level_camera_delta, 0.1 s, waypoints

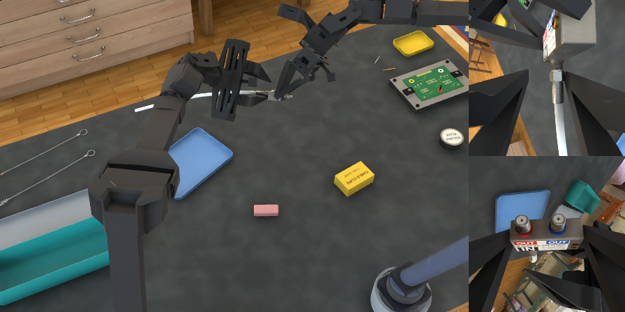R 62 803 814, -68 65 -34, -24 -64 -73, 54. L 27 813 834, 66 64 39, -23 67 -71, 30. Camera 1007, -3 77 63, 100 4 0

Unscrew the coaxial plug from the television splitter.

R502500498461502510490 L500504492534497492500
